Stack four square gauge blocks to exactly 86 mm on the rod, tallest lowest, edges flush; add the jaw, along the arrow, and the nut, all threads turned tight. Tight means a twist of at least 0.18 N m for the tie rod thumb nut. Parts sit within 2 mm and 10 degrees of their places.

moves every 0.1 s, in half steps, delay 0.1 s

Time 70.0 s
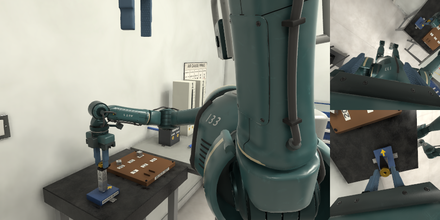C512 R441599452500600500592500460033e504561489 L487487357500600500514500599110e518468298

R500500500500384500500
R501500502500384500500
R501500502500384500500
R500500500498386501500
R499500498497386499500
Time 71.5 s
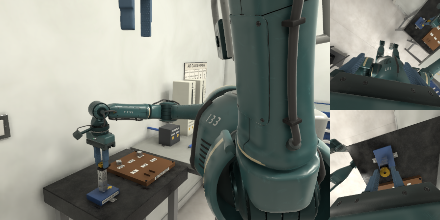C512 R441599452500600500408500540033e504554492 L487487357500600500514500599110e518468298

R500500500497386499500
R500500500497392499500
R500500500500430500500
hold
R500500500500496500500
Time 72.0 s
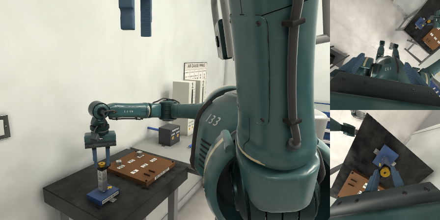C512 R441599452500600500405500470033e504553492 L487487357500600500514500599110e518468298

R500500500500500500467
hold
hold
R500500500
R500500500500508500500
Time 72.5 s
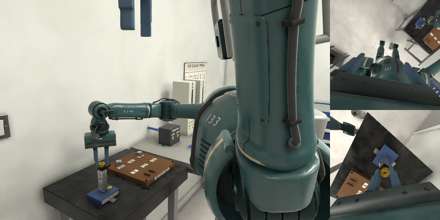C512 R441599452500600500405500469025e504553492 L487487357500600500514500599110e518468298

R500500500500546500500
R500500500500588500500
R500500500500610500500
R500500500500614500500
R500500500500616500500
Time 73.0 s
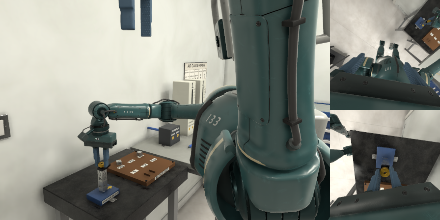C512 R441599452500600500409500541025e504554492 L487487357500600500514500599110e518468298

R500500500500616500500
R500500500502614499500
R500500500502616499500
R500500500500616500500e500500500
R500500500500616500500
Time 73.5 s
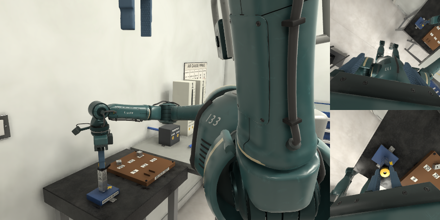C512 R441599452500600500491500600025e504556491 L487487357500600500514500599110e518468298

R500500500500614500500
R500500500502614499500
R500500500502616499500
R501500502502616499500
R501500502502616499500
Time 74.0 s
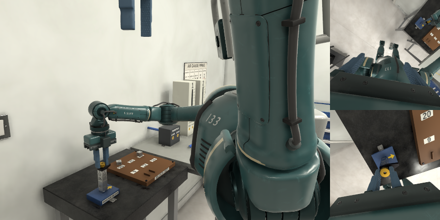C512 R441599452500600499581500558025e504558491 L487487357500600500514500599110e518468298

R501500502502616499500
R501500502502616499500
R501500502502614499500
R501500502502614499500
R501500502502608499500
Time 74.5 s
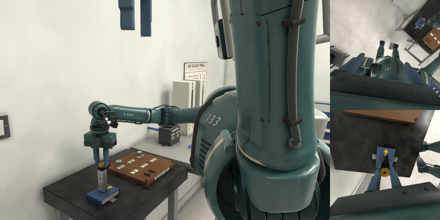C512 R441599452500600500591500459025e504560489 L487487357500600500514500599110e518468298

R501500502502568499500
R501500502500528500500
hold
hold
R501500502500498500510
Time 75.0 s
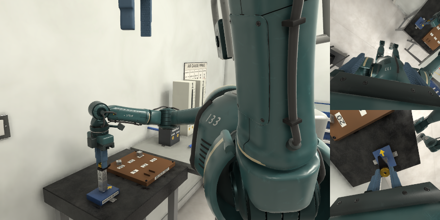C512 R441599452500600500574500433025e504561489 L487487357500600500514500599110e518468298

R501500502500498500508
hold
hold
R499500498500492500500
R499500498500454500500
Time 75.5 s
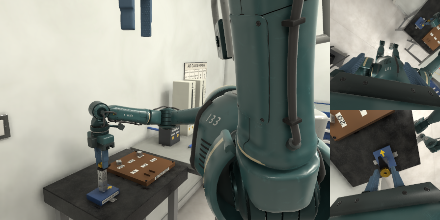C512 R441599452500600500575500433033e504561489 L487487357500600500514500599110e518468298

R500500500500412500500
R500500500500390500500
R500500500500384500500
R500500500499384498500
R500498500500386500500
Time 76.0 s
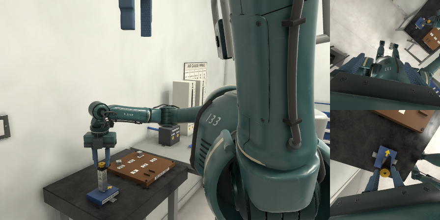C512 R441599452500600500598500522033e504559490 L487487357500600500514500599110e518468298

R500500500500386500500
R500500500500386500500
R500500500500384500500
R500500500498384501500
R500500500499384498500
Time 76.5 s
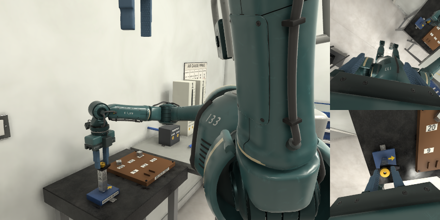C512 R441599452500600500540500592033e504556491 L487487357500600500514500599110e518468298

R500500500500386500500
R499500498500384500500
R500500500500386500500
R500500500499384498500
R500500500499386498500
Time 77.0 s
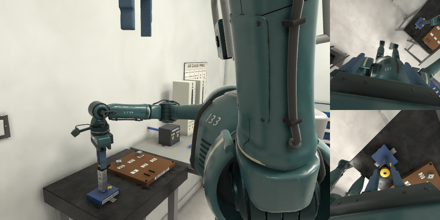C512 R441599452500600500441500581033e504554491 L487487357500600500514500599110e518468298

R500500500498386501500
R500498500498384501500
R500500500500384500500
R500500500500394500500
R500500500500432500500
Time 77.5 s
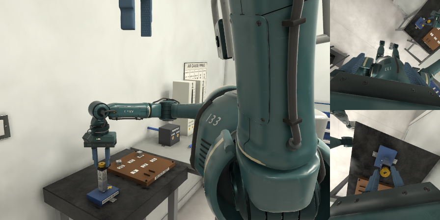C512 R441599452500600500402500481033e504552492 L487487357500600500514500599110e518468298

R500500500500474500500
R500500500
R500500500500500500467
hold
hold
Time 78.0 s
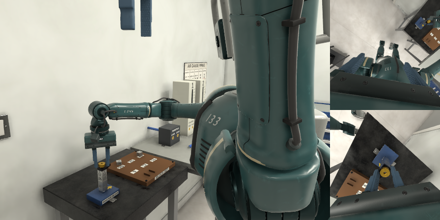C512 R441599452500600500405500469026e504552492 L487487357500600500514500599110e518468298

hold
R500500500500508500500
R500500500500546500500
R500500500500588500500
R500500500500610500500
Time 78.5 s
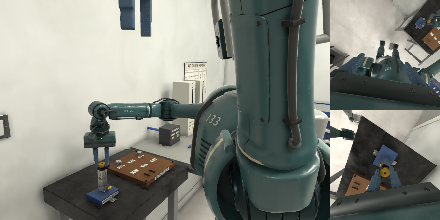C512 R441599452500600500400500501025e504553492 L487487357500600500514500599110e518468298

R500500500500616500500
R500500500500616500500
R500500500500616500500
R500500500500614500500
R500500500500614500500
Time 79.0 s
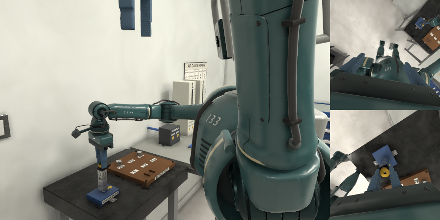C512 R441599452500600500451500587025e504555491 L487487357500600500514500599110e518468298

R500500500500616500500
R500500500500616500500
R500500500502614499500
R500500500502614499500
R501500502502616499500
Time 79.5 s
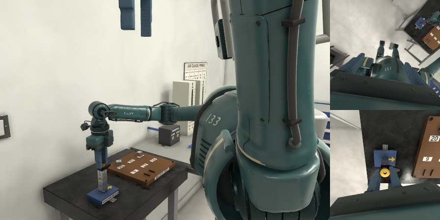C512 R441599452500600500541500591025e504557491 L487487357500600500514500599110e518468298

R501500502502616499500
R500502500502616499500
R500502500502614499500
R500502500502614499500
R500502500500614500500
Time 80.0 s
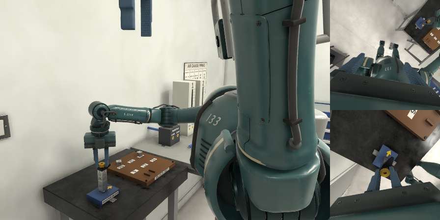C512 R441599452500600500600500499025e504560490 L487487357500600500514500599110e518468298

R500502500500616500500
R501502502500608500500
R501502502500568500500
R500502500500526500500
hold
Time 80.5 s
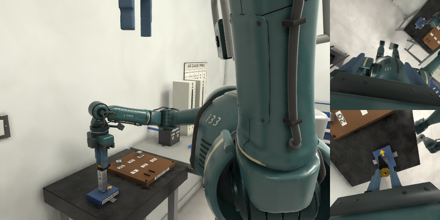C512 R441599452500600500575500433025e504562489 L487487357500600500514500599110e518468298

hold
R500502500500500500510
R501502502500500500508
hold
hold
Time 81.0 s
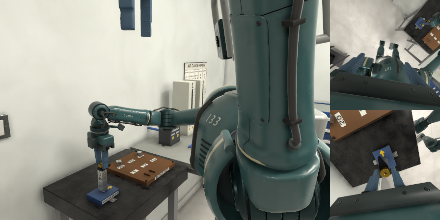C512 R441600452500600500574500433033e504562489 L487487357500600500514500599110e518468298

R499498498500492500500
R499498498500452500500
R500498500500410500500
R500500500500390500500
R500500500500386500500
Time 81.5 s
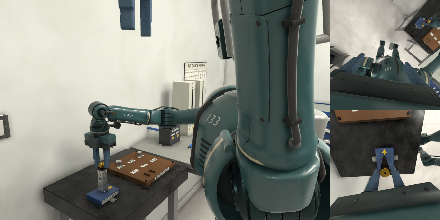C512 R441599452500600500595500470033e504561489 L487487357500600500514500599110e518468298

R500500500500386500500
R500500500500386500500
R500500500500384500500
R500500500500384500500
R500500500499384498500
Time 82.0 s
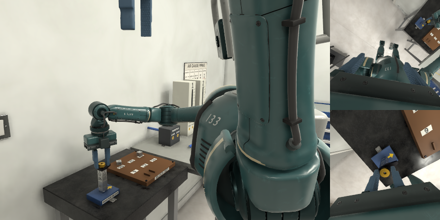C512 R441600452500600501574500567033e504558490 L487487357500600500514500599110e518468298

R500500500497386499500
R498498501498386501500
R500500500500384500500
R500500500500384500500
R500500500498386501500
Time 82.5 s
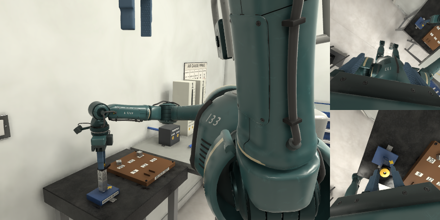C512 R441600452500600500478500598033e504556491 L487487357500600500514500599110e518468298

R500500500498386501500
R500500500500384500500
R500500500500384500500
R500500500500384500500
R500500500500386500500
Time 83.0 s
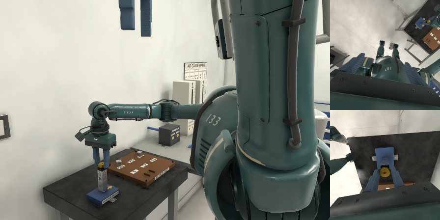C512 R441600452500600500405500531033e504554492 L487487357500600500514500599110e518468298

R500500500500392500500
R500500500500432500500
R500500500500474500500
hold
R500500500499500498467
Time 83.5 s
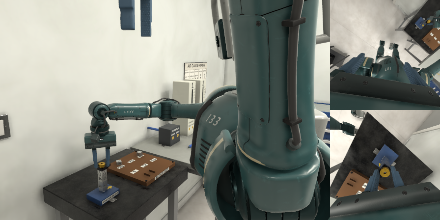C512 R441600452500600500405500469033e504553492 L487487357500600500514500599110e518468298

hold
R500498500500500500500
hold
R500498500500508500500
R500500500500548500500
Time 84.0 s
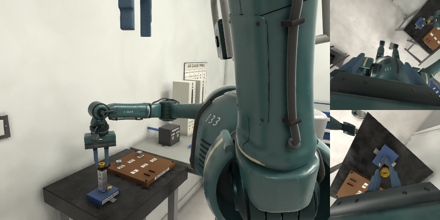C512 R441600452500600500405500470025e504553492 L487487357500600500514500599110e518468298

R500500500501590502500
R500500500501610502500
R500500500500614500500
R500500500500616500500
R500500500500616500500
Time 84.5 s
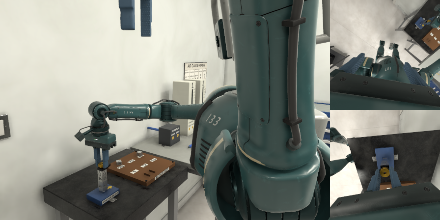C512 R441600452500600500420500560025e504554491 L487487357500600500514500599110e518468298

R500500500502614499500
R500500500502614499500
R500500500500616500500e500500500
R500500500501616502500
R500500500503614501500
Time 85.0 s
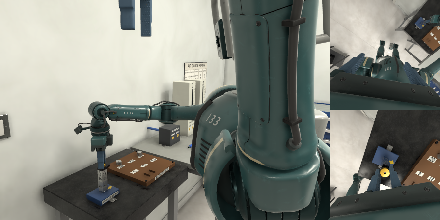C512 R441600452500600500511500599025e504556491 L487487357500600500514500599110e518468298

R500500500502616499500
R500500500500616500500
R501500502500614500500
R501500502502616499500
R501500502502616499500
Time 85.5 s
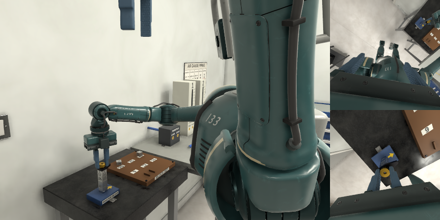C512 R441600452500600500591500540025e504558490 L487487357500600500514500599110e518468298

R501500502500616500500
R501500502500616500500
R501500502502616499500
R501500502502608499500
R501500502500568500500
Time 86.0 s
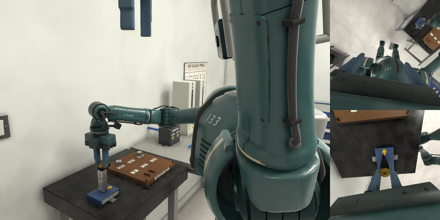C512 R441600452500600500586500450025e504560489 L487487357500600500514500599110e518468298

R501500502500526500500
hold
hold
R501500502500500500510
R501500502500500500508
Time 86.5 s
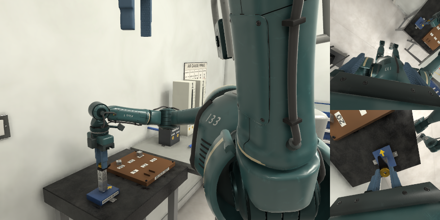C512 R441600452500600500574500433030e504561489 L487487357500600500514500599110e518468298

hold
hold
R499500498500492500500
R500500500500454500500
R500500500500412500500
R500498500500390500500
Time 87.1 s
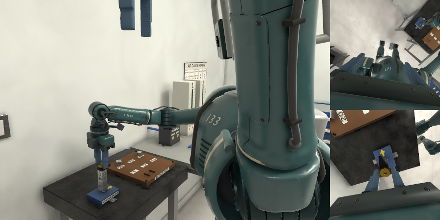C512 R441600452500600500582500443033e504561489 L487487357500600500514500599110e518468298

R500498500500386500500
R500500500500386500500
R500500500500386500500
R500500500500386500500
R500500500500386500500
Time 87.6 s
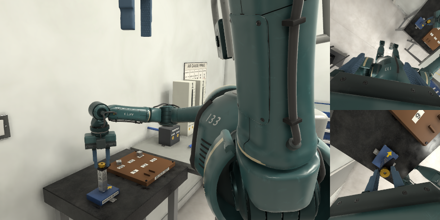C512 R441600452500600500587500549033e504558491 L487487357500600500514500599110e518468298

R500500500500386500500
R500498500500386500500
R500500500499386498500
R500500500499386498500
R499500498498386501500
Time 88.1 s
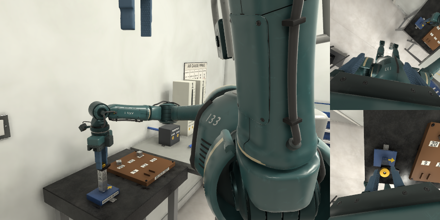C512 R441600452500600500502500600033e504555491 L487487357500600500514500599110e518468298

R500500500498386501500
R500500500500386500500
R500500500500386500500
R500500500500386500500
R500500500500386500500
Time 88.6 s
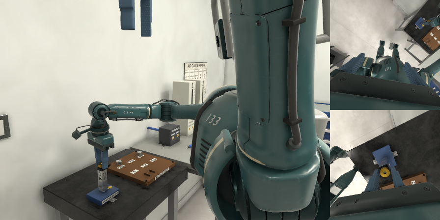C512 R441600452500600500420500560033e504554492 L487487357500600500514500599110e518468298

R500500500500386500500
R500500500499394498500
R500500500499434498500
R500500500500474500500
hold
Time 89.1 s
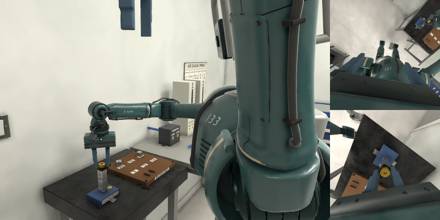C512 R441600452500600500404500474033e504552492 L487487357500600500514500599110e518468298

R500500500500500500467
hold
hold
hold
R500500500500508500500
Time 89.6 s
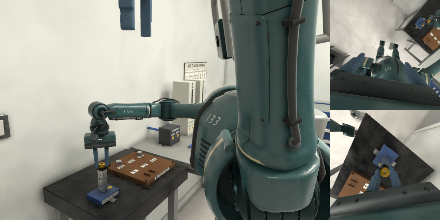C512 R441600452500600500404500473025e504552492 L487487357500600500514500599110e518468298

R500500500500546500500
R500500500500588500500
R500500500500610500500
R500500500500614500500
R500500500500614500500
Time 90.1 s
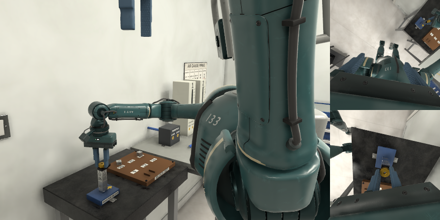C512 R441600452500600500403500525025e504553492 L487487357500600500514500599110e518468298

R500500500500614500500
R500500500502614499500
R500500500502614499500
R500500500501614502500
R500500500501616502500
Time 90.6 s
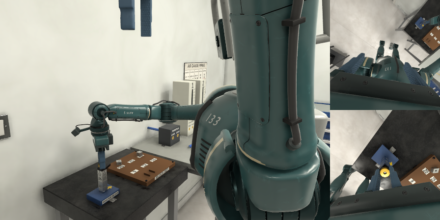C512 R441600452500600500472500596025e504555491 L487487357500600500514500599110e518468298

R500500500502614499500
R500500500502614499500
R500500500502614499500
R501500502502614499500
R501500502500614500500
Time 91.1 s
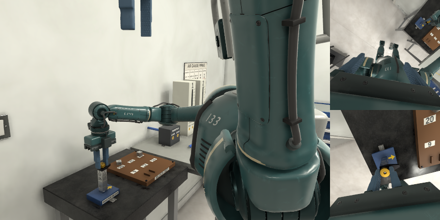C512 R441600452500600500568500573025e504558490 L487487357500600500514500599110e518468298

R501500502500616500500
R500500500502616499500
R500500500502616499500
R500500500500614500500e499504498
R500500500500608500500
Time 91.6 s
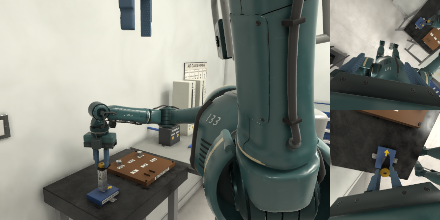C512 R441600452500600500595500469026e504561489 L487487357500600500514500599110e518468298

R500500500500570500500
R500500500500528500500
hold
hold
R500500500500500500511
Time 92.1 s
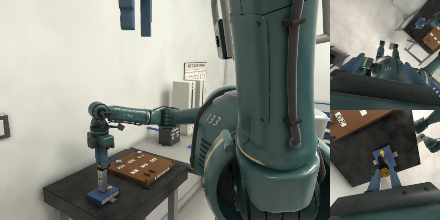C512 R441600452500600500574500433025e504561489 L487487357500600500514500599110e518468298

hold
hold
hold
R500496500500500500509
R498482501501492504500
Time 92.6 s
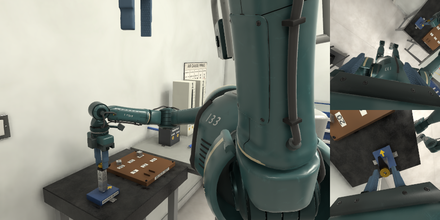C512 R441600452500600500574500433036e504561489 L487487357500600500514500599110e518468298

R498464501503482509500
R502454499505474515500
R508452499506472519500
R515458499507474521500
R522466497508476525500
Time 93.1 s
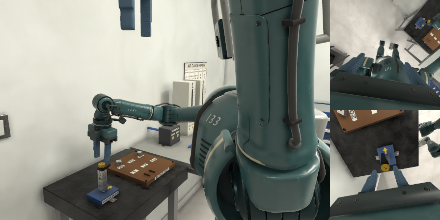C512 R441591452490599503584510446045e506558492 L487487357500600500514500599110e518468298

R528476497509478527500
R532482496509480528500
R534482495511482528500
R536482494511482526500
R532484494510482524500
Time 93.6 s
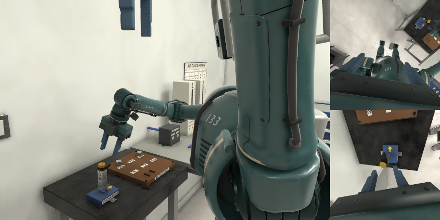C512 R450583451462592508587538468045e518556501 L487487357500600500514500599110e518468298

R526486496507486521500
R516492497504492511500
hold
hold
hold
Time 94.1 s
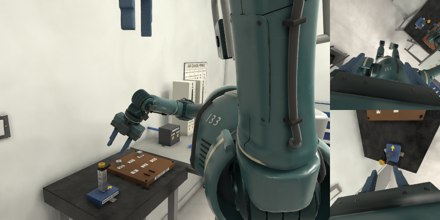C512 R454581450451587508584550477045e524555504 L487487357500600500514500599110e518468298

hold
hold
hold
hold
hold
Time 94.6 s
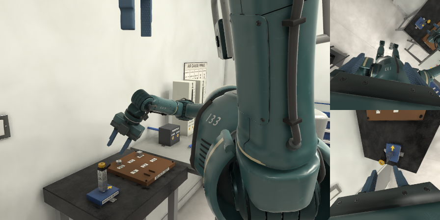C512 R454581450451587508584549477045e523555504 L487487357500600500514500599110e518468298

hold
hold
hold
hold
hold
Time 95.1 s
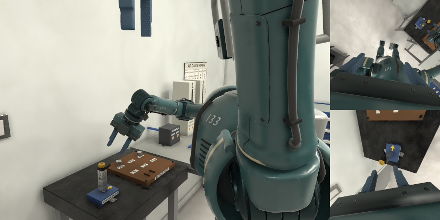C512 R454581450451587508584549477045e523555504 L487487357500600500514500599110e518468298

done
